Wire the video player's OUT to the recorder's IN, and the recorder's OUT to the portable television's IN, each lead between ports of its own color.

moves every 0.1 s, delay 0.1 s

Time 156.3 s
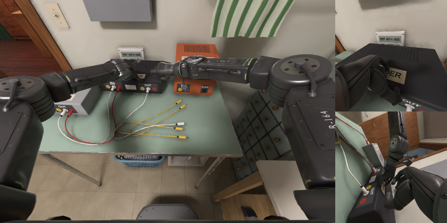C550 R489593384461578550410455500013t515521591i514558591m505537562r492534555l482533550e573545312 L461606402546582534559501419035t513493594i512425595m505464563r492466555l482467550e416554305 E500550

L507508484t502499500
L506508486i498507501
L505508488t503497500i498507501
L505508490t502498500
hold
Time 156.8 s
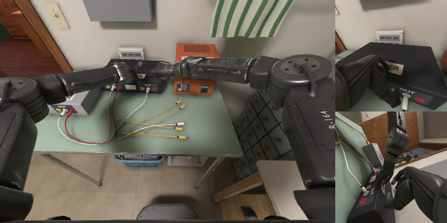C550 R489593384461578549410455500013t515521591i514558591m505537562r492534555l482533550e573545312 L463606397546582535559502419038t511495594i512426595m505464563r492466555l482467550e413554303 E500550

L503508495i499508501
hold
Li499509500
hold
hold
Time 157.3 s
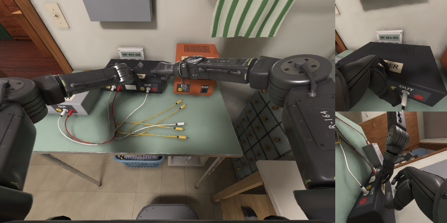C550 R489593384461578550410455500013t515521591i514558591m505537562r492534555l482533550e573545312 L464606395546582535559502419035t513494594i513428595m505464563r492466555l482467550e413554303 E500550

R505500497499501500500 L498499496
R510499493498503501500 L493490493i498506501
R517499488497505501500 L479484487499501498500
R522498484496506501500 L464480480i499498501e464486478
R525497480495507501500 L451484474501502497500i500495500e455488469
